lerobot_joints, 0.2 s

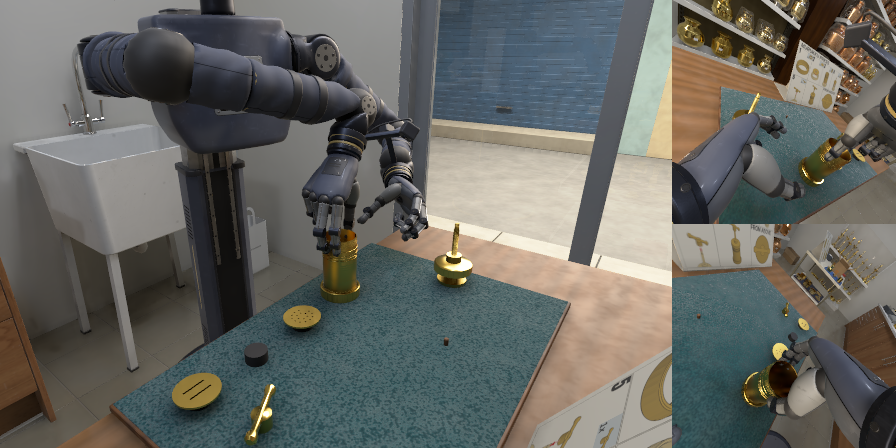R joints 92 4 -105 94 72 -108 149, 491 -18 915, 1 -1 -100, 49 -87 1, 50, tips 16 13 124, 24 79 125, 6 79 125, -11 43 56, -22 42 51. L joints 3 52 -32 124 28 -22 92, 466 107 900, 19 -89 -41, -98 -20 0, 82, tips 15 2 124, 24 -95 125, 6 -95 125, -10 -40 66, -21 -39 59. Torso joints 679. Camera 1012 -408 1214, -74 55 -39, 60 80 -1
{"right_j1.pos": 92.3, "right_j2.pos": 4.3, "right_j3.pos": -105.0, "right_j4.pos": 93.9, "right_j5.pos": 72.2, "right_j6.pos": -107.9, "right_j7.pos": 149.1, "right_grip.pos": 53, "right_thumb_x.pos": 15.8, "right_thumb_y.pos": 13.2, "right_thumb_z.pos": 124.3, "right_index_x.pos": 24.0, "right_index_y.pos": 78.7, "right_index_z.pos": 125.4, "right_middle_x.pos": 5.7, "right_middle_y.pos": 78.8, "right_middle_z.pos": 125.1, "right_ring_x.pos": -10.6, "right_ring_y.pos": 42.6, "right_ring_z.pos": 55.6, "right_little_x.pos": -22.1, "right_little_y.pos": 41.8, "right_little_z.pos": 50.7, "left_j1.pos": 2.9, "left_j2.pos": 51.5, "left_j3.pos": -31.5, "left_j4.pos": 124.0, "left_j5.pos": 27.9, "left_j6.pos": -22.3, "left_j7.pos": 91.7, "left_grip.pos": 86, "left_thumb_x.pos": 15.1, "left_thumb_y.pos": 1.9, "left_thumb_z.pos": 124.3, "left_index_x.pos": 24.0, "left_index_y.pos": -95.5, "left_index_z.pos": 125.3, "left_middle_x.pos": 6.1, "left_middle_y.pos": -95.1, "left_middle_z.pos": 125.3, "left_ring_x.pos": -10.1, "left_ring_y.pos": -40.5, "left_ring_z.pos": 66.0, "left_little_x.pos": -21.2, "left_little_y.pos": -38.6, "left_little_z.pos": 59.0, "t1.pos": 678.8}

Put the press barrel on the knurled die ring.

{"right_j1.pos": 95.2, "right_j2.pos": -1.0, "right_j3.pos": -109.9, "right_j4.pos": 82.9, "right_j5.pos": 87.8, "right_j6.pos": -107.4, "right_j7.pos": 164.3, "right_grip.pos": 37, "right_thumb_x.pos": 16.8, "right_thumb_y.pos": 29.2, "right_thumb_z.pos": 122.3, "right_index_x.pos": 23.0, "right_index_y.pos": 68.7, "right_index_z.pos": 124.4, "right_middle_x.pos": 5.7, "right_middle_y.pos": 69.8, "right_middle_z.pos": 123.1, "right_ring_x.pos": -10.8, "right_ring_y.pos": 42.8, "right_ring_z.pos": 55.4, "right_little_x.pos": -21.6, "right_little_y.pos": 41.8, "right_little_z.pos": 50.6, "left_j1.pos": 3.1, "left_j2.pos": 51.6, "left_j3.pos": -31.7, "left_j4.pos": 124.0, "left_j5.pos": 27.9, "left_j6.pos": -22.5, "left_j7.pos": 91.9, "left_grip.pos": 86, "left_thumb_x.pos": 15.1, "left_thumb_y.pos": 2.6, "left_thumb_z.pos": 124.3, "left_index_x.pos": 24.0, "left_index_y.pos": -95.6, "left_index_z.pos": 125.3, "left_middle_x.pos": 6.1, "left_middle_y.pos": -95.3, "left_middle_z.pos": 125.3, "left_ring_x.pos": -10.2, "left_ring_y.pos": -40.6, "left_ring_z.pos": 65.1, "left_little_x.pos": -20.8, "left_little_y.pos": -38.6, "left_little_z.pos": 59.1, "t1.pos": 678.6}
